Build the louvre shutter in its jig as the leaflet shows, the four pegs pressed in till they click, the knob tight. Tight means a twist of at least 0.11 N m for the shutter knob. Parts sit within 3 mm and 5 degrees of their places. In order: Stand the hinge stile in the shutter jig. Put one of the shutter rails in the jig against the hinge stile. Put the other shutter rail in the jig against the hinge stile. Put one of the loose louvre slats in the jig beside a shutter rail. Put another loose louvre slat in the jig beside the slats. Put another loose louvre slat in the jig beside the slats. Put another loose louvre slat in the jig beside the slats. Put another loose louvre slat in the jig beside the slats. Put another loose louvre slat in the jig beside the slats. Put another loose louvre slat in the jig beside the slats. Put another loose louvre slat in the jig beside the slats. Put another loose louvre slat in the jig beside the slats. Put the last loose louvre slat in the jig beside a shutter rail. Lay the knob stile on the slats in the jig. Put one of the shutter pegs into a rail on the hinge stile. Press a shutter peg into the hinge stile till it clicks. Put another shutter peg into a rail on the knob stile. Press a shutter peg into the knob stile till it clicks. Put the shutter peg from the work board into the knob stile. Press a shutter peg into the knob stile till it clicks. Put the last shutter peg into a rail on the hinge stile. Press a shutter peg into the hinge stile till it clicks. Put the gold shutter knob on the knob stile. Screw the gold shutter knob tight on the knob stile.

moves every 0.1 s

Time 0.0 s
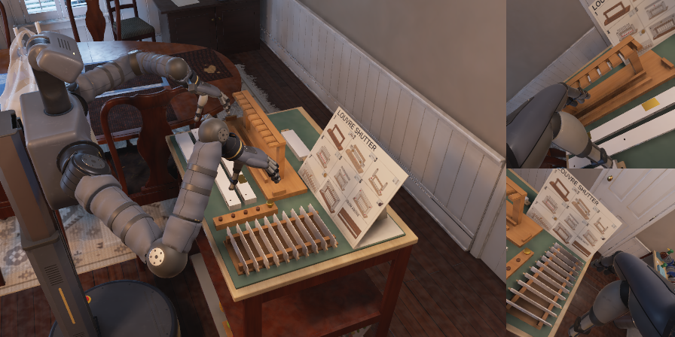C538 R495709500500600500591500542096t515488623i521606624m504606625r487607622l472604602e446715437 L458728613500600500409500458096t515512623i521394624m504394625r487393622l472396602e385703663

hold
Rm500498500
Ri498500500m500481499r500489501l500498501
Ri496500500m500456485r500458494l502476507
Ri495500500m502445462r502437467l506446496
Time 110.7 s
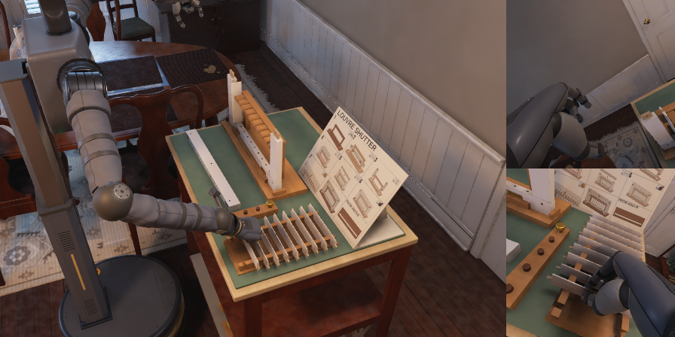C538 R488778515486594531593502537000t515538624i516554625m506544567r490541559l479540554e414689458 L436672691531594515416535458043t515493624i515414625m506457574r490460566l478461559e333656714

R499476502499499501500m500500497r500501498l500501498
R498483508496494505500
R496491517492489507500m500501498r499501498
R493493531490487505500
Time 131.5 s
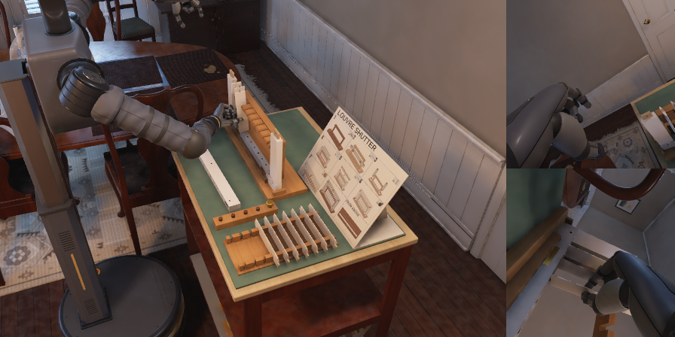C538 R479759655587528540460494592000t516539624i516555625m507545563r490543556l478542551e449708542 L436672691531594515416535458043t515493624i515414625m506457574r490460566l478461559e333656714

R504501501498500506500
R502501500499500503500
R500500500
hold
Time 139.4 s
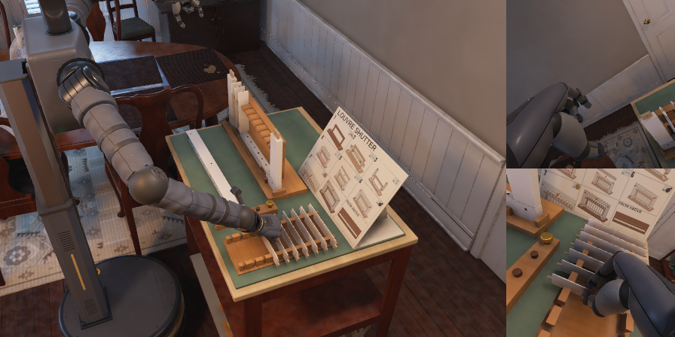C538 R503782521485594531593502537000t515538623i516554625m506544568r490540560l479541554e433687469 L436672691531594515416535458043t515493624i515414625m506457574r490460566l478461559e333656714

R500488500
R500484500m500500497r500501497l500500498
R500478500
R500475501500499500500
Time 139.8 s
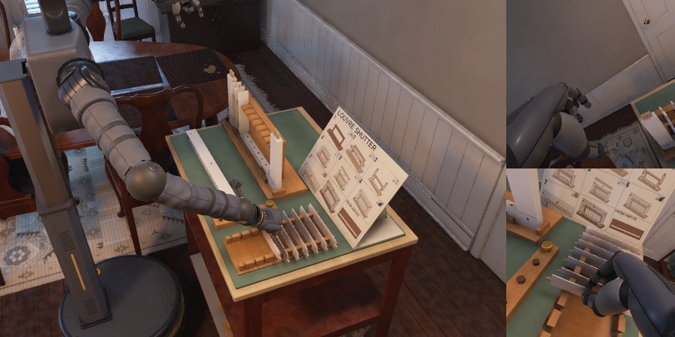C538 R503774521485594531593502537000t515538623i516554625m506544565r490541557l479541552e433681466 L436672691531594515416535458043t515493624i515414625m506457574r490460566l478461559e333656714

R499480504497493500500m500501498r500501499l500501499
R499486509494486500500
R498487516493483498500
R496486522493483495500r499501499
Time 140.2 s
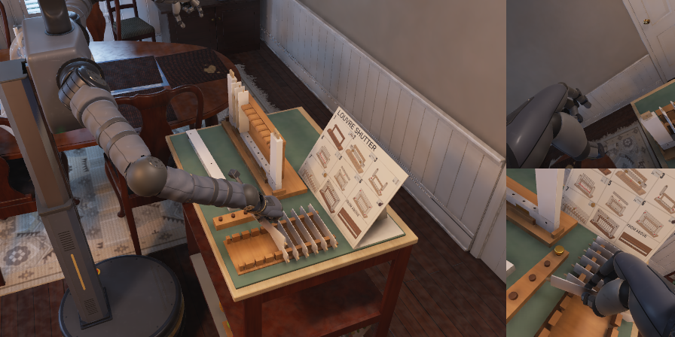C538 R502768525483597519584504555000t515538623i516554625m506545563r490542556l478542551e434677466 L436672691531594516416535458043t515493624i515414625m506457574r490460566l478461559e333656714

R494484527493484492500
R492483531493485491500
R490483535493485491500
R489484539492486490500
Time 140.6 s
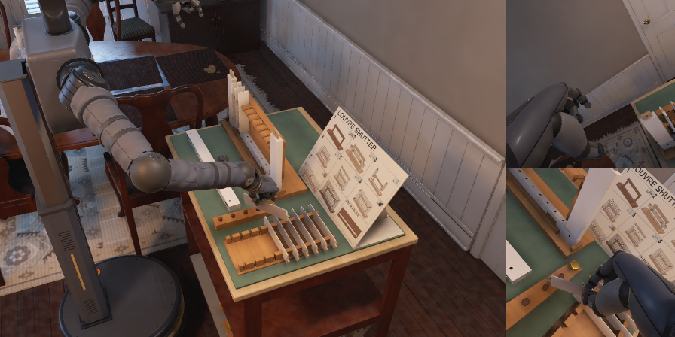C538 R499761539493600506569501572000t515538623i516554625m506545563r490542556l478542551e437675467 L436672691531594516416535458043t515493624i515414625m506457574r490460566l478461559e333656714

R488484542492487489500
R487485544492487489500e512502511
R486487545491487489500
R484489546491488488500
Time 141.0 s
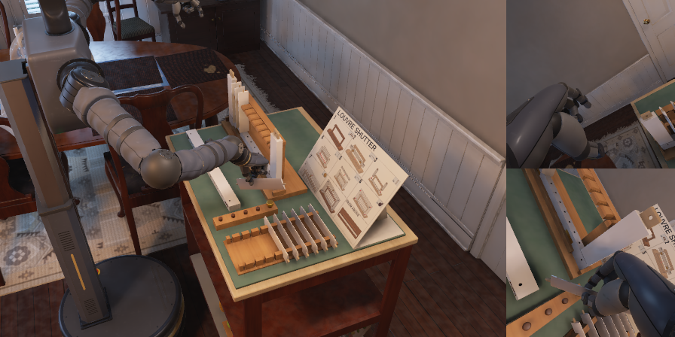C538 R493755557510599493554500584000t515538623i516554625m506545563r490542556l478542551e441677472 L436672691531594515416535457043t515493624i515414625m506457574r490460566l478461559e333656714

R483490547491490486500
R483492546492490485500
R483494545493490485500
R483495544493491485500
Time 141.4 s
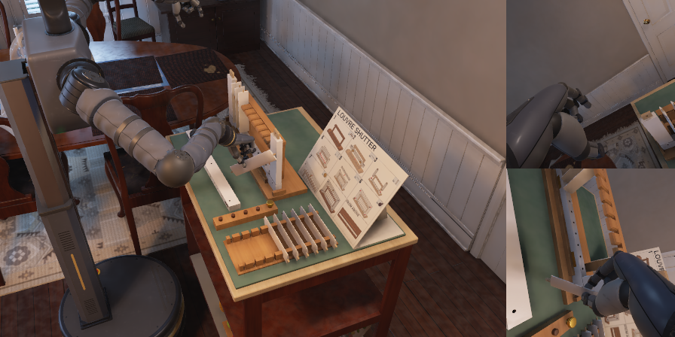C538 R486751577533593486541499591000t515538623i516554625m506545563r490542556l478542551e447685483 L436672691531594516416535457043t515493624i515414625m506457574r490460566l478461559e333656714

R483496543494492484500t503512496r500501500e513521533
R483498541495492483500e510521534
R484499539496492483500e507521533
R484500537497492483500e504522532
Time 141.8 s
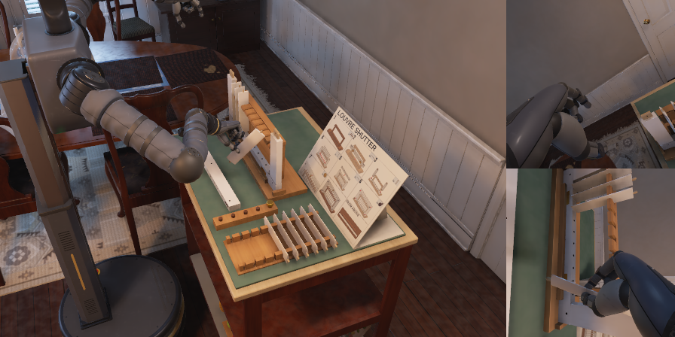C538 R480750594557581485530497595000t516538623i516554625m506545563r490543556l478542551e452694497 L436672691531594515416535458043t515493624i515414625m506457574r490460566l478461559e333656714

R485501535498492482500e501521531
R486501533499492482500e499520529
R487501532499492483500e497518527
R488503530500491483500e496516525
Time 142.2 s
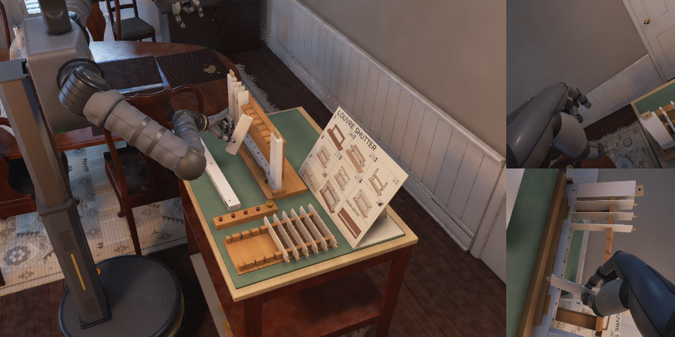C538 R475749609577563492517492598000t516538623i516554625m506545563r490543556l478542551e451703510 L436672691531594516416535458043t515493624i515414625m506457574r490460566l478461559e333656714

R489503529500491483500
R491503528500490483500
R492504527501490484500
R493505526501489484500
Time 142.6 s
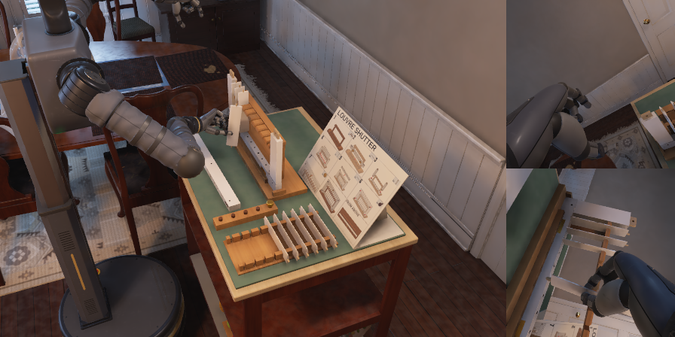C538 R471750622590542505500489599000t516538623i516554625m506545563r490543556l478542551e449708520 L436672691531594515416535457043t515493624i515414625m506457574r490460566l478461559e333656714

R495504525501489484500
R497505524500488485500e500503516
R499506523500488486500e502500516
R503506524501487486500
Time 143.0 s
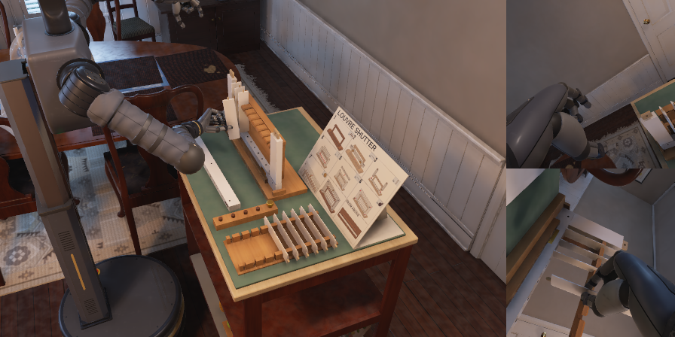C538 R470752633595521521480491598000t516538623i516554625m506545563r490543556l478542551e448710527 L436672691531594515416535457043t515493624i515414625m506457574r490460566l478461559e333656714

R507508524501487486500
R512510522500487487500
R517511519500489490500
R519510515500492494500
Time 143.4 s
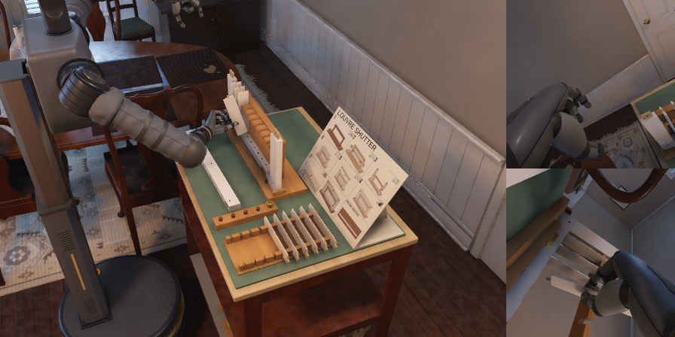C538 R476756643593504538463495593000t516538623i516554625m506545563r490543556l478542551e448710534 L436672691531594516416535457043t515493624i515414625m506457574r490460566l478461559e333656714

R513506508
hold
hold
hold
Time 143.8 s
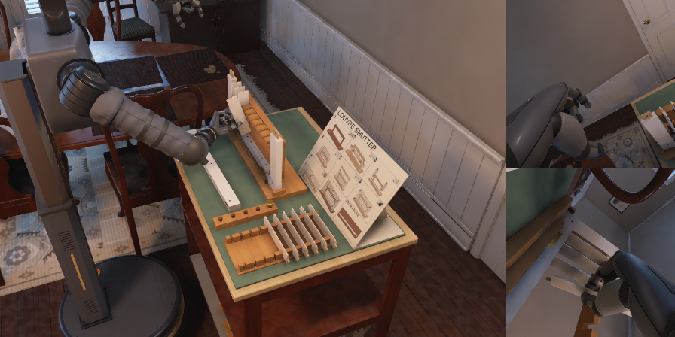C538 R478757644592503539461495592000t516538623i516554625m506545563r490543556l478542551e448710536 L436672691531594515416535458043t515493624i515414625m506457574r490460566l478461559e333656714

hold
hold
R502501501498499501500
R503503501497499502500
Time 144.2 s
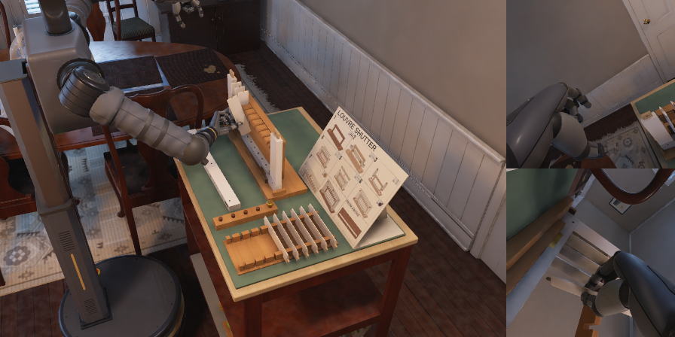C538 R479757645591505540460497592000t516538623i516554625m506545563r490543556l478542551e449710536 L436672691531594515416535458043t515493624i515414625m506457574r490460566l478461559e333656714

R502504500497499502500
R501504500498500502500
R503502501498500504500
R504501502498500506500
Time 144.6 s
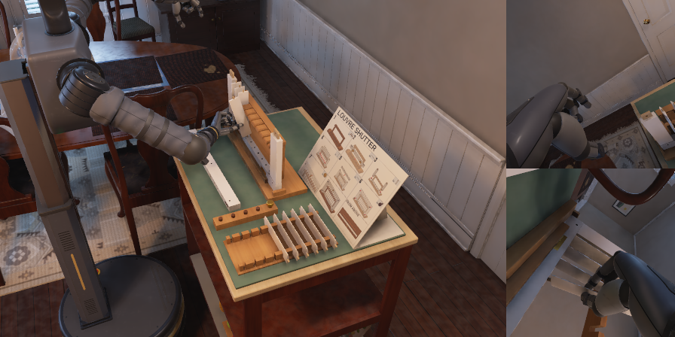C538 R480759645591511540460498592000t516538623i516554625m506545563r490543556l478542551e449709536 L436672691531594515416535457043t515493624i515414625m506457574r490460566l478461559e333656714

hold
R501500500500500502500
hold
hold
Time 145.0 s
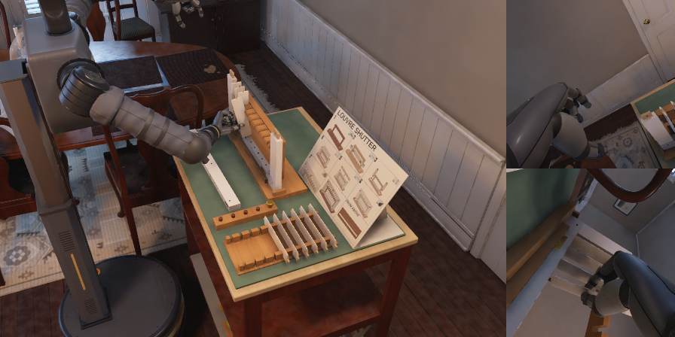C538 R480759645591514540460497592000t516538623i516554625m506545563r490543556l478542551e450708536 L436672691531594515416535457043t515493624i515414625m506457574r490460566l478461559e333656714

R503499501498500505500e505493502
R507498503496501509500
R508498504495501511500
R507500503496500510500
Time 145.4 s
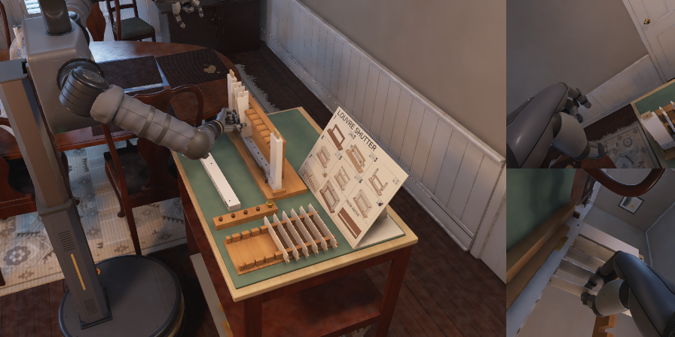C538 R482759646589525538461497592000t516538623i516554625m506545563r490543556l478542551e452705536 L436672691531594515416535458043t515493624i515414625m506457574r490460566l478461559e333656714

R505500502497500508500
R504501501498500506500
hold
hold
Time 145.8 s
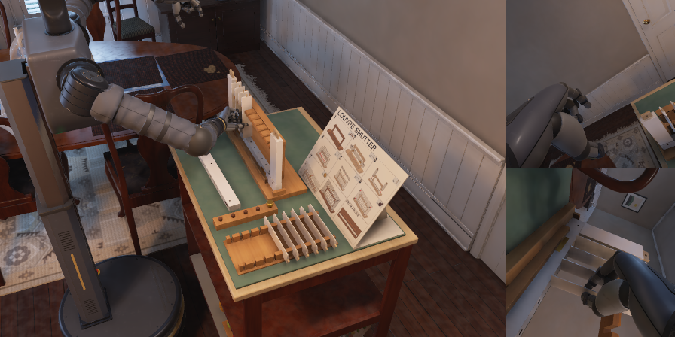C538 R484759647586534538461497592000t515538623i516554625m506545563r490543556l478542551e454702537 L436672691531594515416535458043t515493624i515414625m506457574r490460566l478461559e333656714

hold
Rt502509497i502490496
Rt501503499i501497499
Rt500499500i500501500
Rt500498500i499502500
Rt500497500i499503500
Rt500497500i499503500
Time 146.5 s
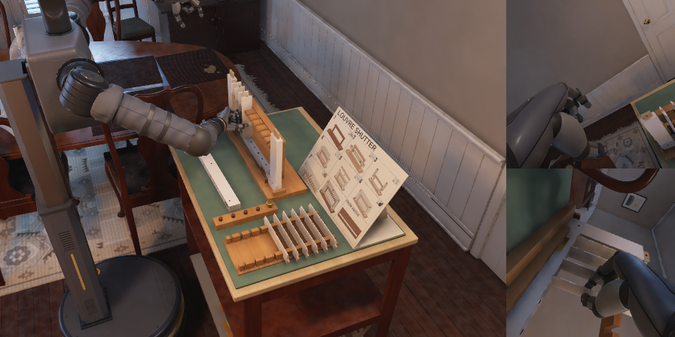C538 R484760647586534538461497592001t515535624i516557625m506545563r490543556l478542551e454702537 L436672691531594515416535457043t515493624i515414625m506457574r490460566l478461559e333656714

hold
Ri499504500m500498503r500498503l500499501
R499499500m500498505r500497504l501498505
R496498499t500499501i500503500m500499508r500499505l500499504
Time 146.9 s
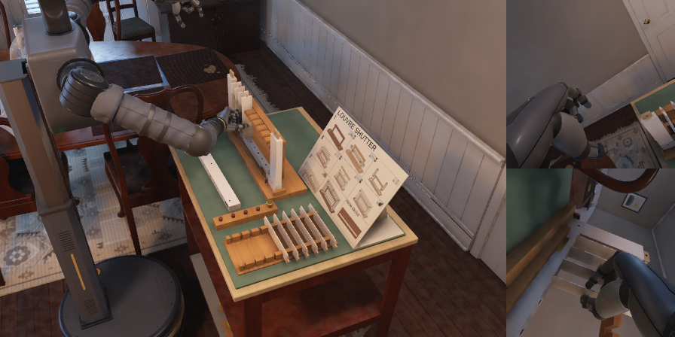C538 R484760647586534538461497592003t515533624i515560625m506543566r490541558l478540553e454702537 L436672691531594515416535457043t515493624i515414625m506457574r490460566l478461559e333656714

R492498496r500500503l500499503
R484499493m500500504r500500502l500500502
R479500491499501501500m500500502r500500502e501499494
R483499489499507505500m500500502r500500502l501500502e502497496
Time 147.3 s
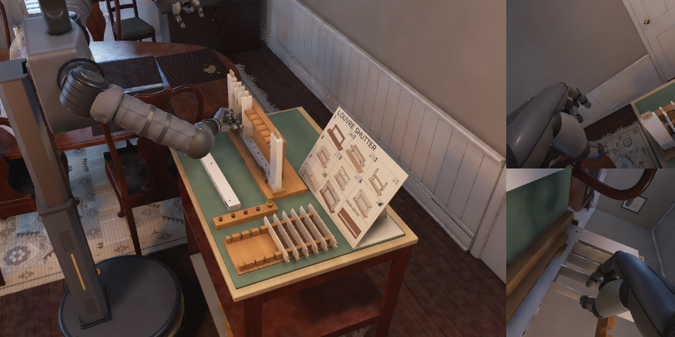C538 R478759644586535537461497592005t515532625i516562626m506543572r490541562l478540557e454702534 L436672691531594515416535458043t515493624i515414625m506457574r490460566l478461559e333656714

R491498487499512509500r500500502
R497498482499515511500m500501502r500500502l500500502
R502498478500515512500r500500502
R506498473501515512500l500500501
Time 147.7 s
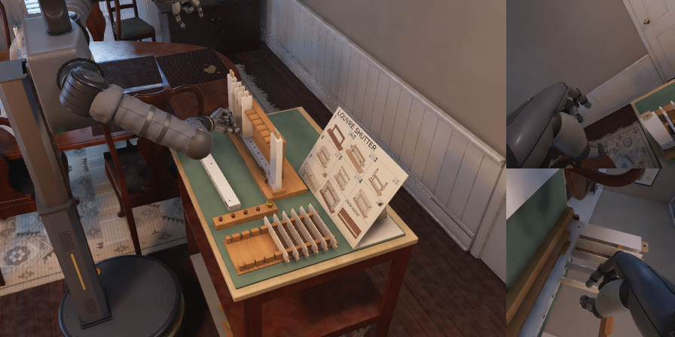C538 R476759636585549519481494598006t515532625i516562626m506544574r490541565l478540559e455702531 L436672691531594515416535457043t515493624i515414625m506457574r490460566l478461559e333656714

R508497471501515512500e503495483
R510496469502514513500r500499501e504492480
R512495468502514513500l501499501e503491477
R513495466502513514500e503490474
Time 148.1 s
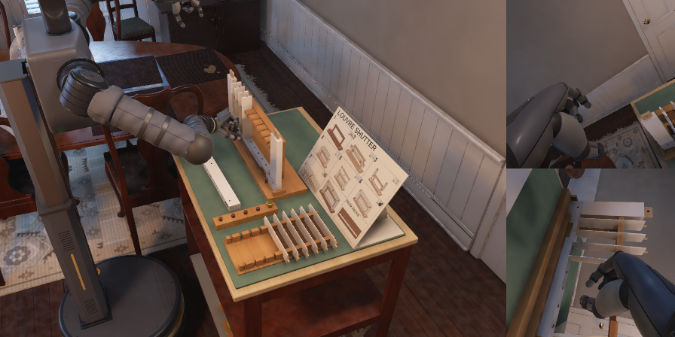C538 R479758624578562505501490599006t515532625i516562626m506544574r490540566l478540559e456699522 L436672691531594515416535458043t515493624i515414625m506457574r490460566l478461559e333656714

R513495464502512514500e502488471
R513495462503512514500e501486469
R514495461503512515500
R514495460503511516500
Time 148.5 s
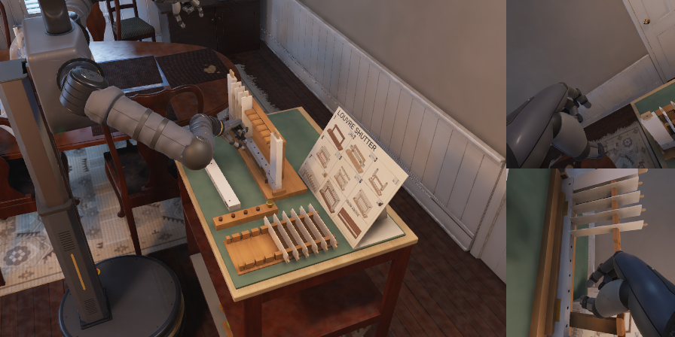C538 R485757605561579494524489596006t515532625i516562626m506544574r490540566l479539560e457693509 L436672691531594515416535458043t515493624i515414625m506457574r490460566l478461559e333656714

R514495459503510515500
R515496458503510515500
R515496458504510516500e495477469
R515497456504511516500e494476470
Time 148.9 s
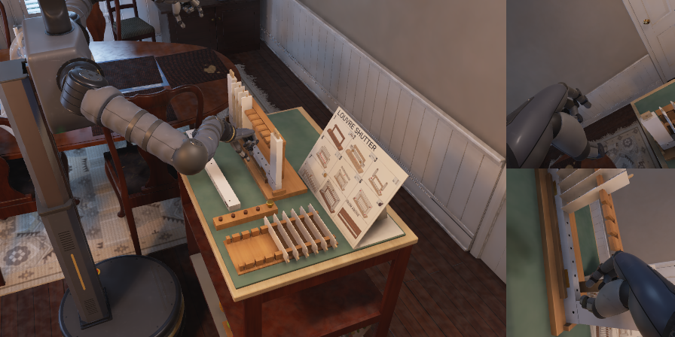C538 R491755587539592490541492591006t515532625i516562626m506544574r490540566l479539560e455684494 L436672691531594515416535458043t515493624i515414625m506457574r490460566l478461559e333656714

R515499455504511516500
R514501454504510516500
R514503453504510515500
R515505453505512514500
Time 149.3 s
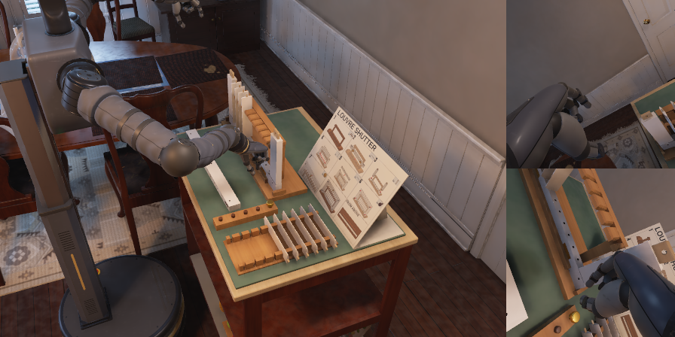C538 R496756568515598492556498583006t515532625i516562626m506544574r490540566l479539560e450676482 L436672691531594515416535457043t515493624i515414625m506457574r490460566l478461559e333656714

R515507453505512514500
R515510452505513513500
R515513453506513512500e492493489
R514516455507514511500e493496491
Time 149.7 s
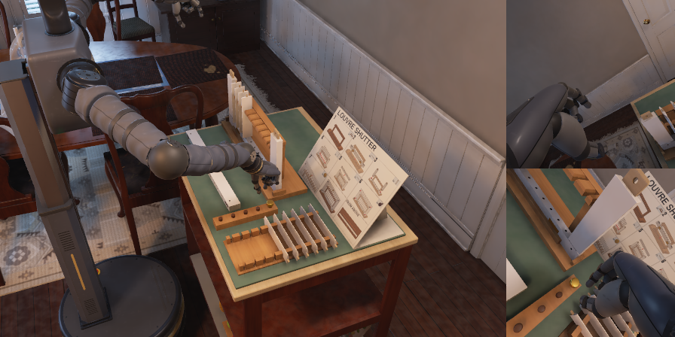C538 R502760547495600499570505571006t515532625i516562626m506544574r490540566l479539560e446672475 L436672691531594515416535458043t515493624i515414625m506457574r490460566l478461559e333656714

R515516457508515510500
R513519460508515508500
R512520464509516506500
R509520470510516505500
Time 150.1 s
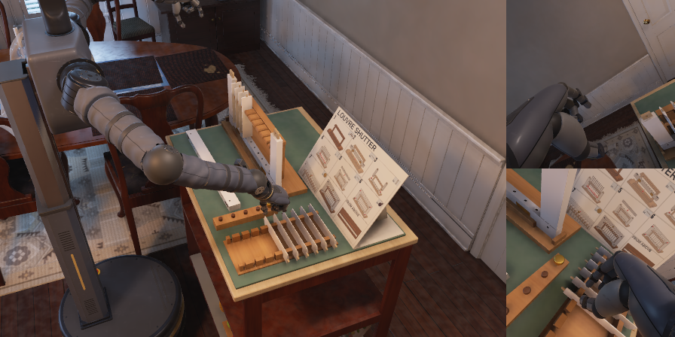C538 R508768531484598513584506554006t515532625i516562626m506544574r490540566l479539560e443675473 L436672691531594515416535458043t515493624i515414625m506457574r490460566l478461559e333656714

R508518476510515503500
R505515485509512501500
R502510492507509500500
R500505497504505500500
